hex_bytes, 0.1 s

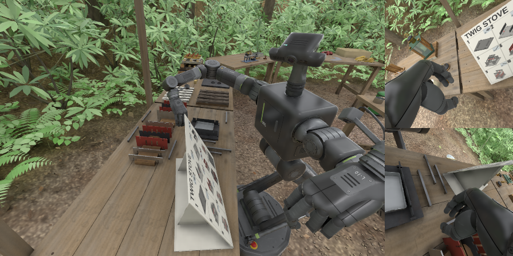R -42 538 842, 0 100 -2, 54 -1 -84, 20, tips 15 29 124, 21 64 125, 4 64 125, -12 65 121, -27 67 110. L 226 321 182, 0 100 0, 98 0 18, 30, tips 15 -24 124, 24 -70 125, 6 -70 125, -10 -40 66, -22 -39 60. Base. Camera 644, 2 56 83, 100 -4 0

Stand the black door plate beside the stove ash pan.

6CF7F58038027B4943C9D800800800800800800800800800800800800800800800800800800800800800AEC800800800800800800800800800800800800800800800800800800
